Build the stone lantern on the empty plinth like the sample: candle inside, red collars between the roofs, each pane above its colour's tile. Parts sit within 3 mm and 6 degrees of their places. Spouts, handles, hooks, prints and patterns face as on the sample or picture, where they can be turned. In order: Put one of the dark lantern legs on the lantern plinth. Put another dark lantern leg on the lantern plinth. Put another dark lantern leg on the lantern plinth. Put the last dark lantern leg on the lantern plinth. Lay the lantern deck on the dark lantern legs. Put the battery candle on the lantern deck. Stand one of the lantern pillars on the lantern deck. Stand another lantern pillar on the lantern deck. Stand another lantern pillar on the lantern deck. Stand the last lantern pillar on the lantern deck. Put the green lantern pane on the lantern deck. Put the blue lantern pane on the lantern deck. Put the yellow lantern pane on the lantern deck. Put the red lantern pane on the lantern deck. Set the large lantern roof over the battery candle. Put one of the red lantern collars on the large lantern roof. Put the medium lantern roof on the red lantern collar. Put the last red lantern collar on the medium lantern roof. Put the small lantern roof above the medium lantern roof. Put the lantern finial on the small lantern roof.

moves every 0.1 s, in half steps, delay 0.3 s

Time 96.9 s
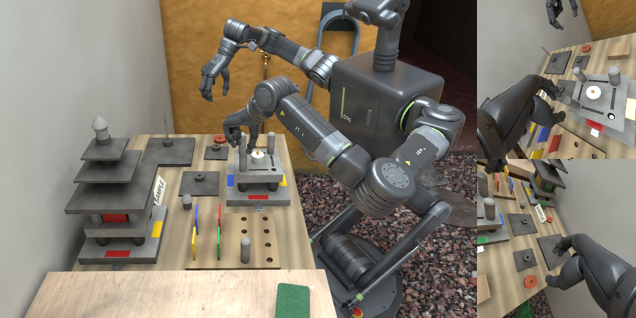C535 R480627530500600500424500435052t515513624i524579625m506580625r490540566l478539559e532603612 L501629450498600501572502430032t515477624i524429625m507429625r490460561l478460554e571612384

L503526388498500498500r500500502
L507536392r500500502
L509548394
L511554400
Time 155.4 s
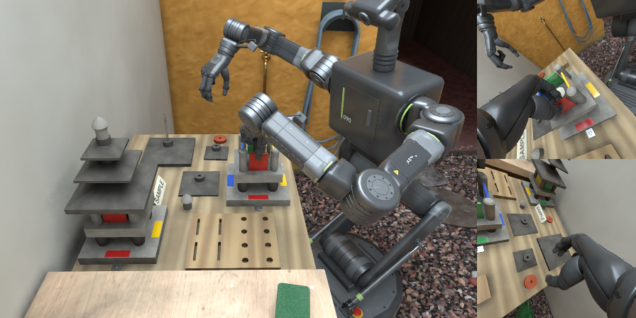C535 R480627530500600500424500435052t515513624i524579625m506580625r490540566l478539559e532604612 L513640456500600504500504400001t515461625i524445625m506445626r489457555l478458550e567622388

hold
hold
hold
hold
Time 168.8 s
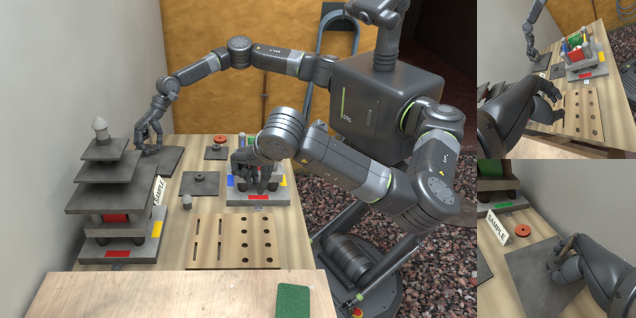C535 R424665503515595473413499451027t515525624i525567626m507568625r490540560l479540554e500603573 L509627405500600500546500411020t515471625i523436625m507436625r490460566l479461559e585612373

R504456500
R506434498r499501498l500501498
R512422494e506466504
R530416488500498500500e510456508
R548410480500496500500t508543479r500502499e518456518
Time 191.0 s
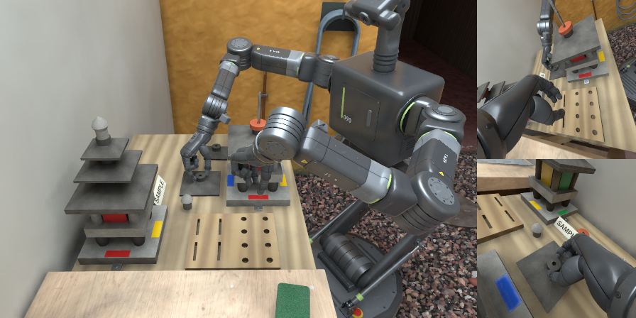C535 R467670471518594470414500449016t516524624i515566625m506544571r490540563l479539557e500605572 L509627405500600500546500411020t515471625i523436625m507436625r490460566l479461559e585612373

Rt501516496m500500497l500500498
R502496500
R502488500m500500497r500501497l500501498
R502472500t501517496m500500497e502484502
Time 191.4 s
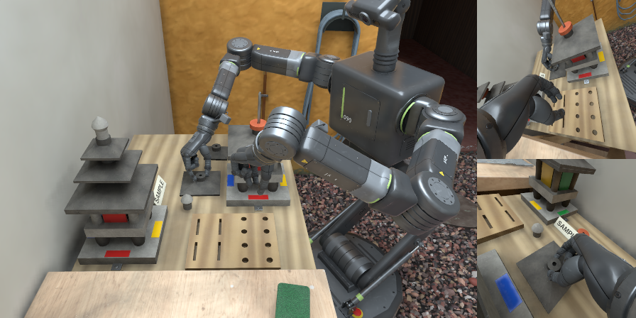C535 R468670471517594470414500449016t515524624i515565625m507544567r490540560l479540554e500605572 L509627405500600500546500411020t515471625i523436625m507436625r490460566l479461559e585612373

R500450500e504474504
R502422500e506466504
R504400500t502517496m500501499r499501499l500501499e508460504
R508384500e510456506
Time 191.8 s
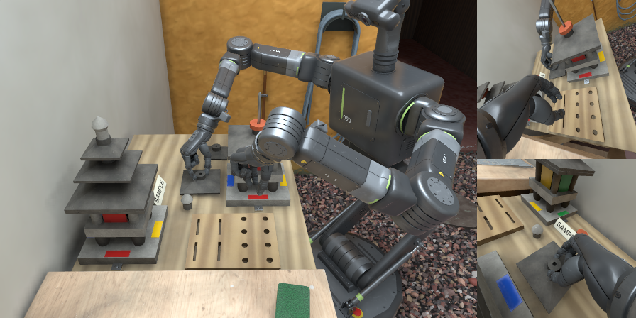C535 R468667471518594470414500449016t515524624i515566626m507544564r490541557l479541552e500604573 L508627405500600500546500411020t515471625i523436625m507436625r490460566l479461559e585612373

R510382500e512454504
R512382500r500502499e512458504
R516378500e512454498
R520386500e512458496
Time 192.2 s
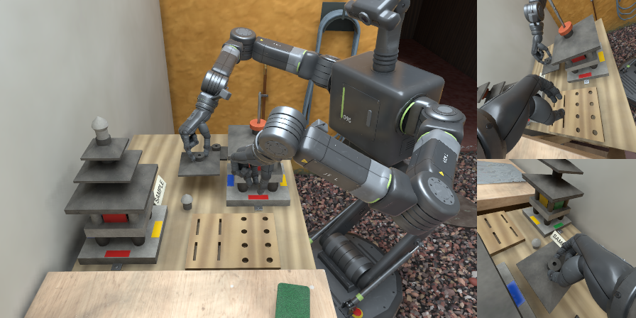C535 R468648471517594470414500449016t515524624i515566626m507545562r490542556l478542551e502596574 L509627405500600500546500411020t515471625i523436625m507436625r490460566l479461559e585612373

R524378498e514452494
R530384500e514454492
R536386500
R542386500
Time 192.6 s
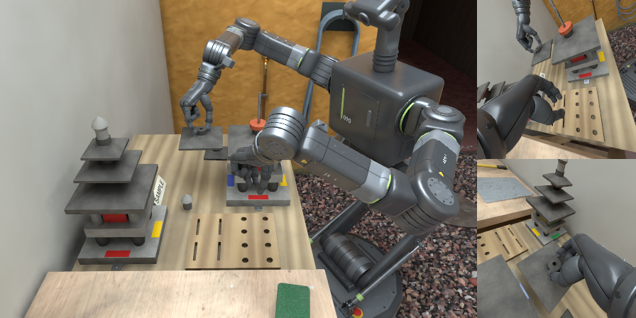C535 R471624471517594470414500449016t515524624i515566626m507545562r490543556l478542551e505587575 L508627405500600500546500411020t515471625i523436625m507436625r490460566l479461559e585612373

R552390498
R562402496e520452488
R572408496
R588422497
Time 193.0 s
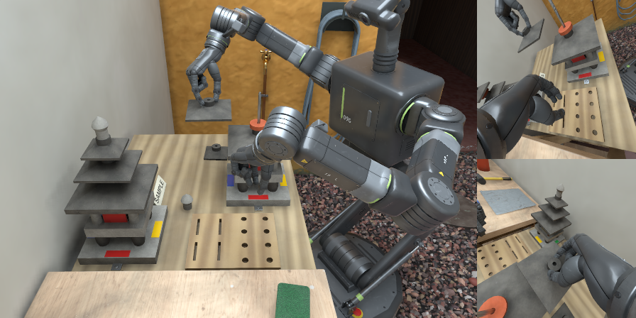C535 R479602471517594470414500449016t515524624i515566626m507545562r490543556l478542551e508578574 L509627405500600500546500411020t515471625i523436625m507436625r490460566l479461559e585612373

R600440495
R604468493e524464496
R600492491e522470496
R574514492
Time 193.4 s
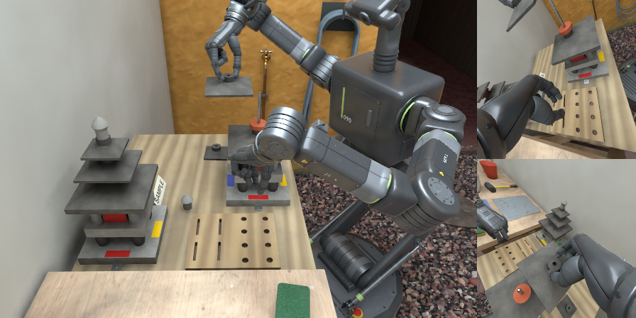C535 R494585470517594470414500449016t515524624i515566626m507545562r490543556l478542551e512569572 L509627405500600500546500411020t515471625i523436625m507436625r490460566l479461559e585612373

R546522494
R520520498
R508514502
hold
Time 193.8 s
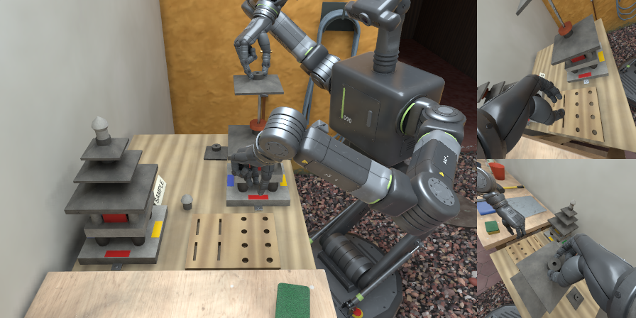C535 R511585468517594471414500449016t515524624i515566626m507545562r490543556l478542551e516563571 L509627405500600500546500411020t515471625i523436625m507436625r490460566l479461559e585612373

hold
hold
R500504500
R500514500t503517496
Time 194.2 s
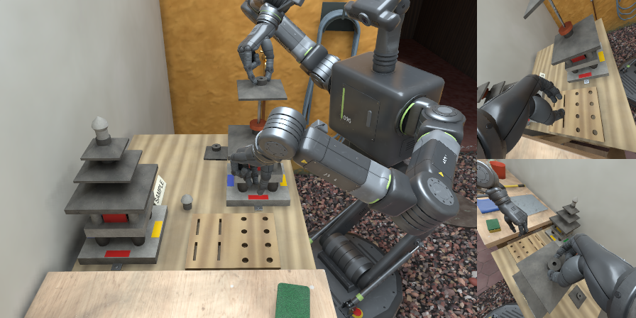C535 R513588468517594470414500449016t515524624i515566626m507545562r490543556l478542551e516564572 L509627405500600500546500411020t515471625i523436625m507436625r490460566l479461559e585612373

R500526500
R502532502
R502546502500502500500
R502556502500504500500e494512506
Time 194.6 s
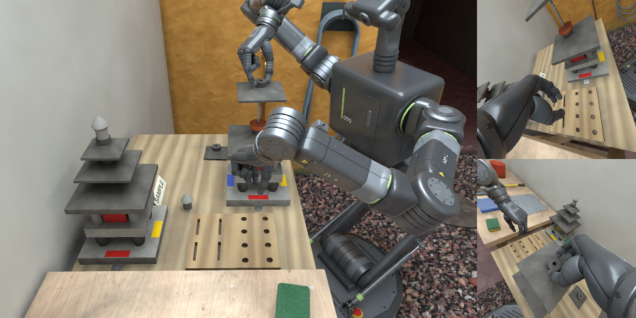C535 R512590468517594471414500449016t515524624i515566626m507545562r490543556l478542551e516564572 L509627405500600500546500411020t515471625i523436625m507436625r490460566l479461559e585612373

R502564502e492514504
R504564502500502500500e490516502
R502556502500502500500e488518500
R502544502e492512498
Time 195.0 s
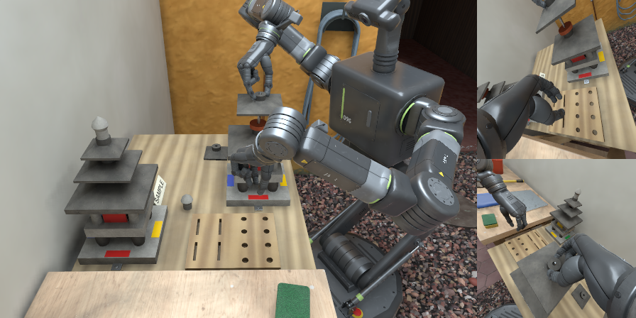C535 R512600468517594470413500451016t516525624i515566626m507545562r490543556l478542551e514567573 L509627405500600500546500411020t515471625i523436625m507436625r490460566l479461559e585612373

R502526500
R502512500
hold
R502498502
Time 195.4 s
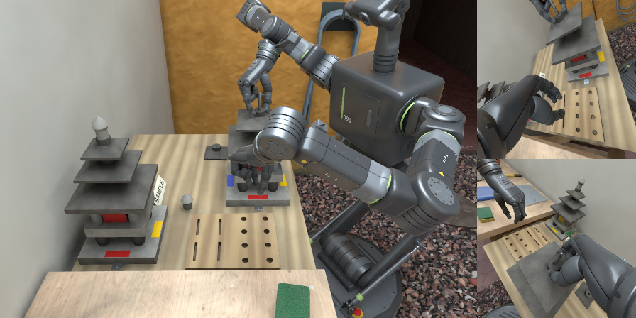C535 R512611468517594470413500451016t516525624i515566626m507545562r490543556l478542551e512570573 L509627405500600500546500411020t515471625i523436625m507436625r490460566l479461559e585612373

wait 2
R502498502500494500500
R500496502500490502500
R500498502500492500500
R502498500500496500500t500516496
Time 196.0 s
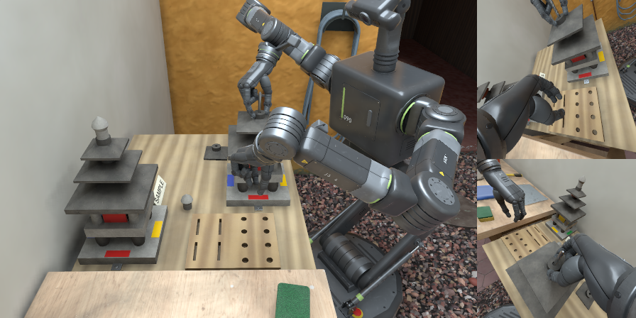C535 R512612468517594470413500451016t516525624i515566626m507545562r490543556l478542551e512570573 L509627405500600500546500411020t515471625i523436625m507436625r490460566l479461559e585612373

R502498500
hold
hold
Rt500508498i501491498
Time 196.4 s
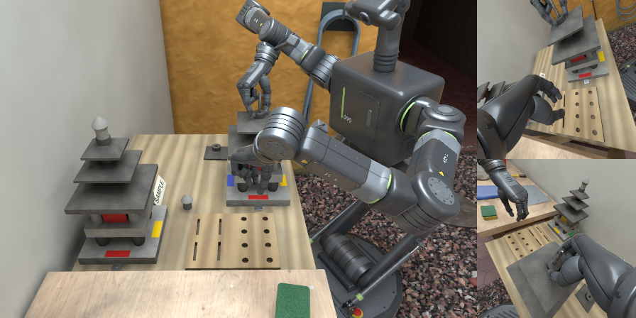C535 R512612468518594471415500447016t516525624i515566626m507545562r490543556l478542551e511572574 L509627405500600500546500411020t515471625i523436625m507436625r490460566l479461559e585612373

Rt501500500i500499500
Rt500499500i500501500
Rt500499500i500502500
R502494500t500499500i500502500
R502488500t500498500i500503500
R498480502t500492500i501510500m500499504r500498504l500499503
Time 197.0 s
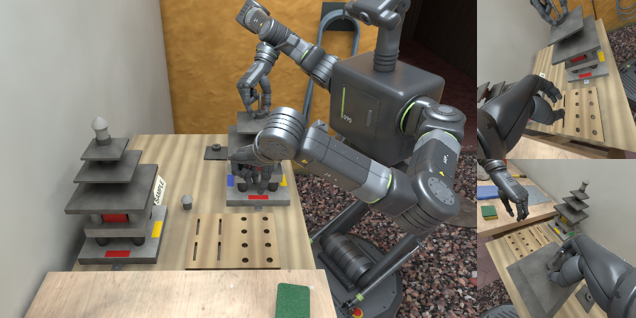C535 R512612468518594471415500447019t516522624i515567626m507545562r490543556l478542551e511572574 L509627405500600500546500411020t515471625i523436625m507436625r490460566l479461559e585612373

R488474504t499487500i500514500m500498507
R462472508500502500500t499486500i500515500m500498508r500498507l501498506
R436476510500504500500t500492500m500499507r500500504
R412488511500504500500t500497500m500500505r500500504l500500503
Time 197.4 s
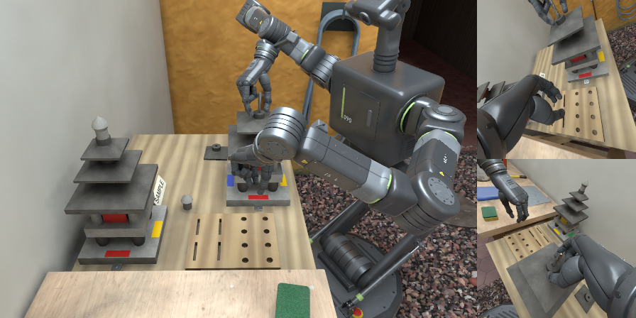C535 R512610468518594471415500447026t516518624i515574626m507544564r490542557l478541552e511571574 L509627405500600500546500411020t515471625i523436625m507436625r490460566l479461559e585612373

R398500509500504500500r500500502l500500502e490522504
R390514507500504500500r500500502l500500502e488522498
R394524505500504502500r500500502l501499502
R396536503500506502500
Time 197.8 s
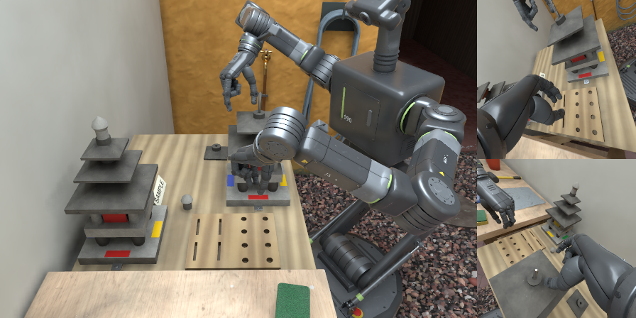C535 R498606470518594471414500449042t515508624i515586626m507543573r490541563l478540557e511574575 L509627405500600500546500411020t515471625i523436625m507436625r490460566l479461559e585612373

R400544501m500501501r500499501
R404550499500506500500r500499501
R406556497e478526472
R410562495498506502500e480524472
